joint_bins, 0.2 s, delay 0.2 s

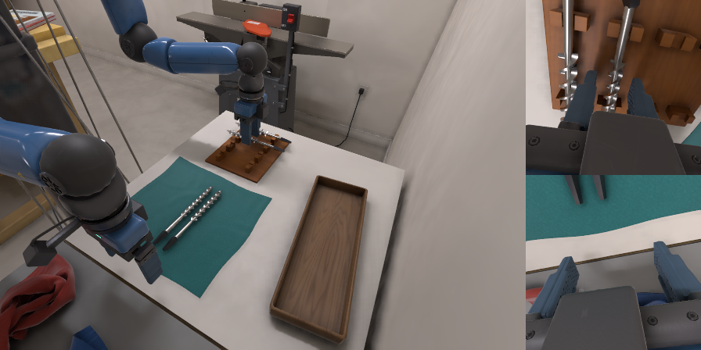R joints -6 10 90 0 -100 -83, 495 -170 879, 0 0 -100, 100 -1 0, 88. L joints 11 4 94 0 -98 -10, 454 287 858, 0 0 -100, 1 -100 0, 38. Torso joints 769. Base. Camera 797 -277 1323, -34 65 -69, 87 50 4

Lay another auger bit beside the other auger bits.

128 128 128 128 128 128 239 128 127 129 128 129 128 0 128 128 128 128
